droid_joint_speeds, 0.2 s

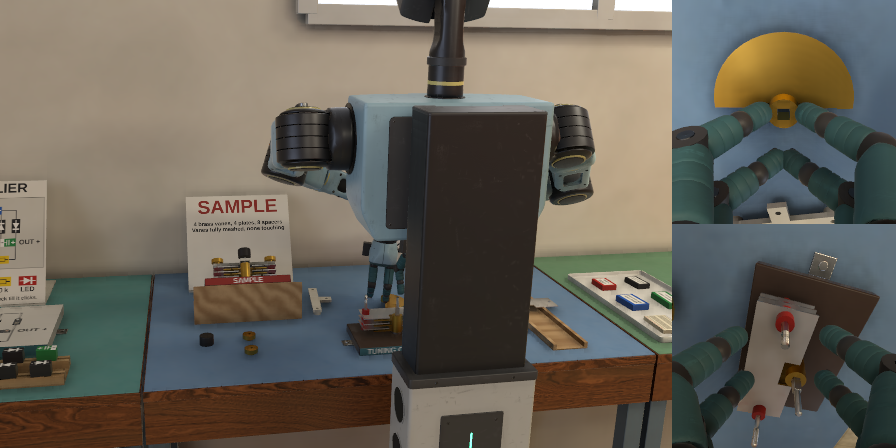R joints 59 34 -93 126 -122 84 78, 287 -42 96, -2 9 -100, -97 -26 0, 48, tips 18 -32 131, 19 32 131, -19 31 131, -19 -31 131. L joints 74 4 -109 70 -102 70 -123, 458 -4 33, 2 8 -100, -97 26 0, 15, tips 19 15 130, 19 -16 130, -19 -5 127, -19 5 127. Torso joints 758. Base. Camera -1187 435 666, 95 -19 -26, -19 -98 2

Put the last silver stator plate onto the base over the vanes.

[0.12, 0.85, 0.21, 0.30, 0.29, -0.08, -0.37, 0.56, 0.000, 0.000, 0.000, 0.000, 0.000, 0.000, 0.000, 0.005, -0.001, 0.000, 0.000, 0.000, 0.26, 0.33, 0.16, 0.85, 0.07, 0.33, 1.46, 1.00, 0.000, 0.000, 0.000, 0.000, 0.000, 0.000, 0.000, 0.000, 0.000, 0.000, 0.000, 0.000, 0.000, 0.000, 0.000, 0.00]
